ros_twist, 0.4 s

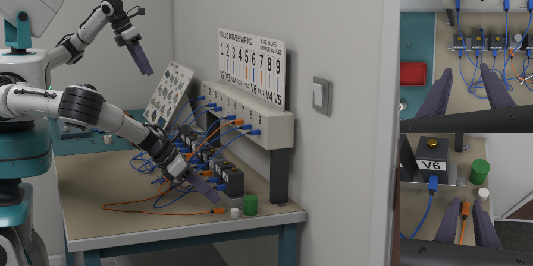R 583 -263 51, 70 0 -71, 1 -100 0, 23. L 468 324 324, 43 4 -90, 22 -97 7, 50. Base. Camera 264 -1794 626, 18 95 -24, 98 -19 -2

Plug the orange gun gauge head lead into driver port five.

right_twist: {linear: {x: 0.016, y: -0.004, z: -0.056}, angular: {x: -0.01, y: -0.02, z: 0.00}}
right_gripper: {position: 0.023}
left_twist: {linear: {x: 0.000, y: 0.000, z: 0.000}, angular: {x: 0.00, y: 0.00, z: 0.00}}
left_gripper: {position: 0.050}
cmd_vel: {linear: {x: 0.000, y: 0.000}, angular: {z: 0.000}}
